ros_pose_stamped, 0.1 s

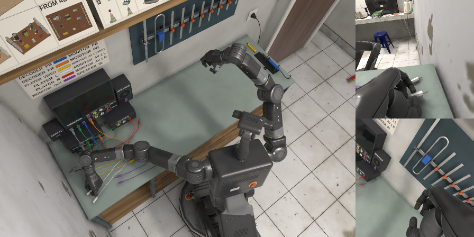R 501 57 527, 0 0 -100, 87 50 0, 8, tips 18 31 106, 18 64 108, 7 43 74, -10 40 66, -22 39 60. L 176 795 15, -28 42 -87, 83 56 0, 0, tips 18 -35 106, 19 -56 108, 7 -44 66, -10 -40 59, -21 -40 54. Base. Camera -225 489 1604, 41 -17 -89, -27 -96 6
right_pose: {position: {x: 0.5014, y: 0.0575, z: 0.5274}, orientation: {x: 0.501, y: 0.866, z: 0.000, w: 0.000}}
right_gripper: {position: 0.0080}
right_thumb: {thumb_x: 0.0175, thumb_y: 0.0306, thumb_z: 0.1062}
right_index: {index_x: 0.0180, index_y: 0.0638, index_z: 0.1080}
right_middle: {middle_x: 0.0066, middle_y: 0.0433, middle_z: 0.0743}
right_ring: {ring_x: -0.0099, ring_y: 0.0401, ring_z: 0.0664}
right_little: {little_x: -0.0216, little_y: 0.0390, little_z: 0.0599}
left_pose: {position: {x: 0.1760, y: 0.7945, z: 0.0153}, orientation: {x: -0.454, y: -0.853, z: -0.123, w: 0.228}}
left_gripper: {position: 0.0002}
left_thumb: {thumb_x: 0.0176, thumb_y: -0.0348, thumb_z: 0.1059}
left_index: {index_x: 0.0187, index_y: -0.0565, index_z: 0.1077}
left_middle: {middle_x: 0.0065, middle_y: -0.0436, middle_z: 0.0665}
left_ring: {ring_x: -0.0097, ring_y: -0.0401, ring_z: 0.0591}
left_little: {little_x: -0.0212, little_y: -0.0399, little_z: 0.0536}
base: {forward: 0.0000, left: 0.0000, turn_left: 0.000}

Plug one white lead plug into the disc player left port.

right_pose: {position: {x: 0.5016, y: 0.0574, z: 0.5273}, orientation: {x: 0.501, y: 0.866, z: 0.000, w: 0.000}}
right_gripper: {position: 0.0084}
right_thumb: {thumb_x: 0.0176, thumb_y: 0.0309, thumb_z: 0.1059}
right_index: {index_x: 0.0181, index_y: 0.0639, index_z: 0.1081}
right_middle: {middle_x: 0.0066, middle_y: 0.0433, middle_z: 0.0745}
right_ring: {ring_x: -0.0099, ring_y: 0.0402, ring_z: 0.0665}
right_little: {little_x: -0.0213, little_y: 0.0391, little_z: 0.0595}
left_pose: {position: {x: 0.1791, y: 0.7894, z: 0.0337}, orientation: {x: -0.454, y: -0.853, z: -0.122, w: 0.229}}
left_gripper: {position: 0.0000}
left_thumb: {thumb_x: 0.0177, thumb_y: -0.0381, thumb_z: 0.1047}
left_index: {index_x: 0.0187, index_y: -0.0533, index_z: 0.1056}
left_middle: {middle_x: 0.0065, middle_y: -0.0436, middle_z: 0.0645}
left_ring: {ring_x: -0.0097, ring_y: -0.0411, ring_z: 0.0571}
left_little: {little_x: -0.0211, little_y: -0.0407, little_z: 0.0524}
base: {forward: 0.0001, left: -0.0001, turn_left: 0.000}
